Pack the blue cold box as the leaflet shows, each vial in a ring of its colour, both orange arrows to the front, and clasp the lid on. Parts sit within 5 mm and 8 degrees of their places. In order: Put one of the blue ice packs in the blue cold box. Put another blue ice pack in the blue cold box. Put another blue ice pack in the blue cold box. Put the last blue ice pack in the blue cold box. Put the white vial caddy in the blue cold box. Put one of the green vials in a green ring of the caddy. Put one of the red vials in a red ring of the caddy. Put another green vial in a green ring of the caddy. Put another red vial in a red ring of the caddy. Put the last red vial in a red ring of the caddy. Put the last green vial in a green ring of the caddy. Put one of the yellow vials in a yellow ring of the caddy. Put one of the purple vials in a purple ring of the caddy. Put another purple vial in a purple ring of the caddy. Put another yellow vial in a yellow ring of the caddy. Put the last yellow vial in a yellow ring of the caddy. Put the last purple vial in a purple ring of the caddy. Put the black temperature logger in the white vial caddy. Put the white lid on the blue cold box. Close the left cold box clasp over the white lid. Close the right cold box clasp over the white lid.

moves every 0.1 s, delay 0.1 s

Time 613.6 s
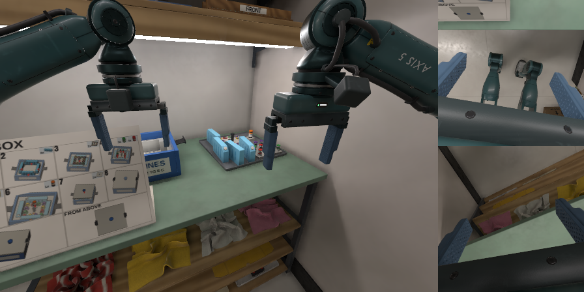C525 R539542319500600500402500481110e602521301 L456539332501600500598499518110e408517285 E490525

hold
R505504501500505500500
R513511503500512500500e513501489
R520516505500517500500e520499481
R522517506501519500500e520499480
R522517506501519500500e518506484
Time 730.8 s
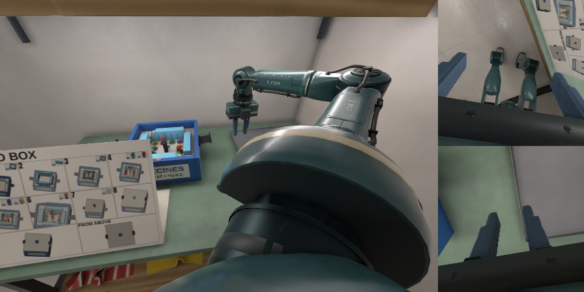C538 R527593389500600500597500524031e581529335 L394533263500600501551499586110e398512196 E441538

R557500492e523488469
R557499492
R557499492500501499500
R557499492
R557499492e513496474
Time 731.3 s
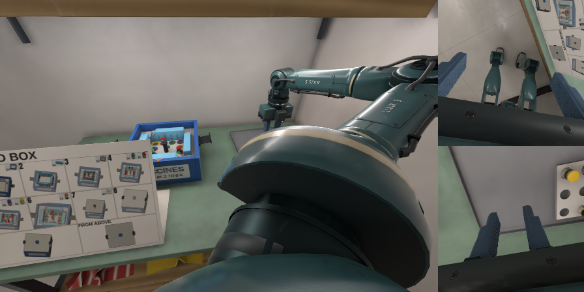C538 R554593386500600500597500524031e590525322 L394534263500600501551499586110e398512196 E441538

R557499492e512501476
R557499492e510502479
R557499492e508501482
R557500492499501499500e507504484
R556504492
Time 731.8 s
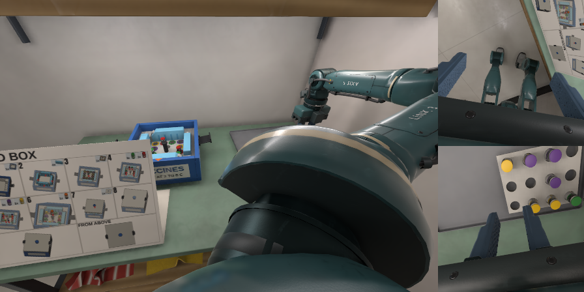C538 R584593382499600500597500523031e596524310 L394533263500600501551499586110e398512196 E441538

R554510492
R549521493
R541533494
R528543496
R517546498e501524505
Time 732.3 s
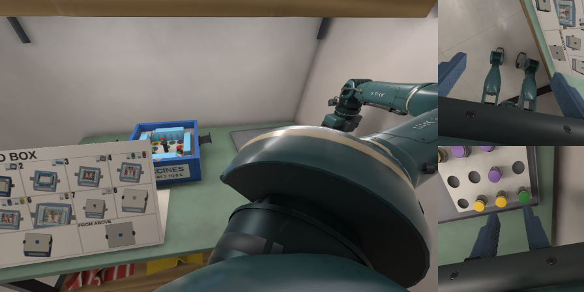C538 R612604378499600500597501522031e598532308 L394534263500600501551499586110e398512196 E441538

R507539499e501523505
R502528500
R500514501
hold
R500500500
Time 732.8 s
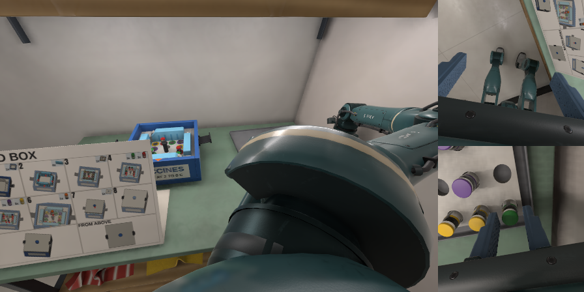C538 R614619378500600500597500523031e598539309 L394534263500600501551499586110e398512196 E441538

hold
hold
hold
R500500500500500500481
hold
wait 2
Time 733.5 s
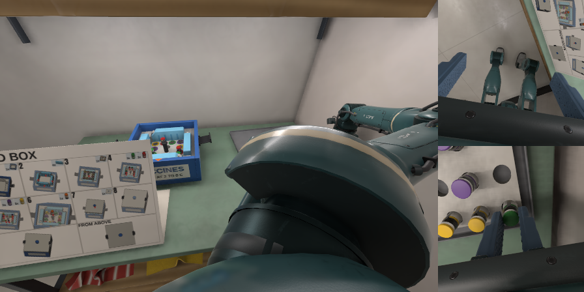C538 R615619378500600500597500522020e598539309 L394534263500600501551499586110e398512196 E441538

hold
hold
R500492500500500500492
R499479500
R495469500
R488465501
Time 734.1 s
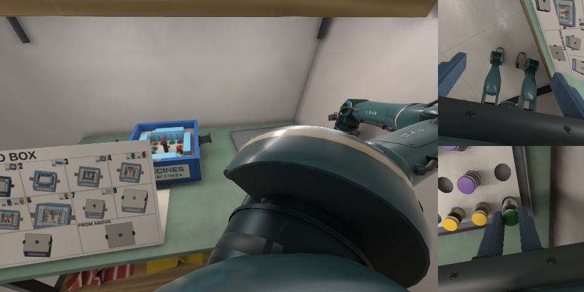C538 R614612378500600500597500523019e599535308 L394534263500600501551499586110e398512196 E441538

R476469504
R461479506
R450487508e497491504
R445491509
R444492509
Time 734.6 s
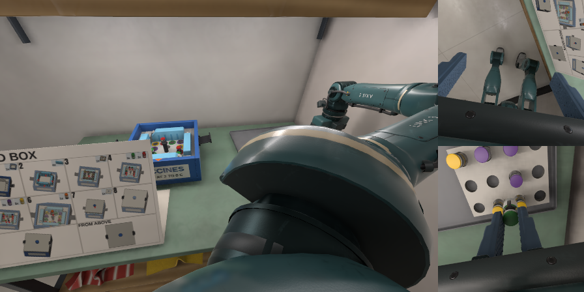C538 R597601380501600500597500523019e598528308 L394534263500600501551499586110e398512196 E441538

R443492509
R443492509500501501500e492497517
R443492509e491500519
R443491510e489501522
R443491510e487502525
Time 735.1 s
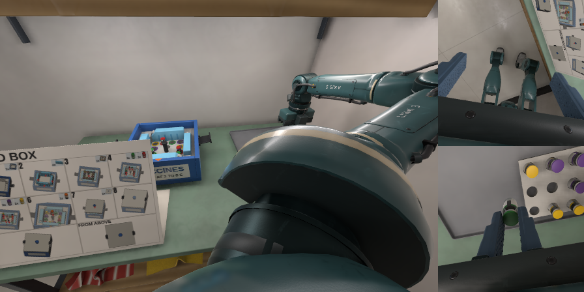C538 R564595385500600499598500522019e592525319 L394533263500600501551499586110e398512196 E441538

R443492509501500501500e485505527
R444492509
R444491509
R444491509
R443492509
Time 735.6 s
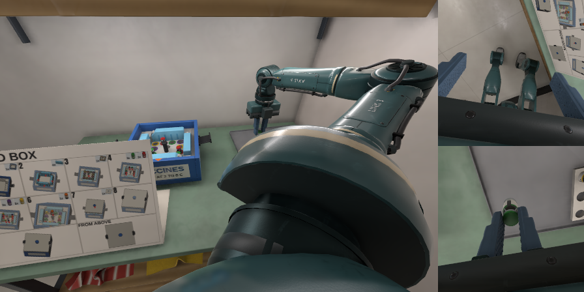C538 R538591389500600500598500522019e585528330 L394534263500600501551499586110e398512196 E441538

R443492509
R444492509500501501500
R444491508
R444492508
R444493509500500500500
